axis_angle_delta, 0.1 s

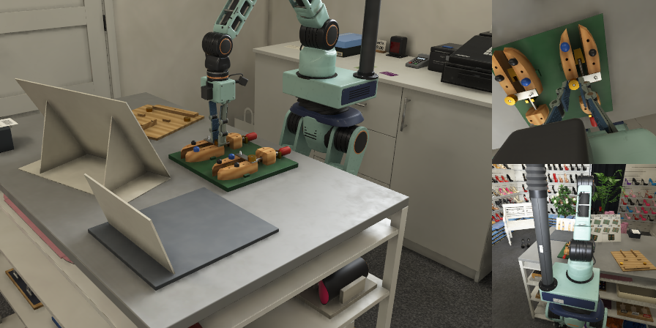R 527 47 72, 0 -1 -100, -3 -100 1, 22. Base. Camera 1462 1218 638, -61 -68 -40, -75 66 1

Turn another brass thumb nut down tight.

position: 0.0 0.2 -0.1; rotation: 0.00 -0.02 -1.00 26.5; gripper: 1.3
base: 0.0 0.0 0.0
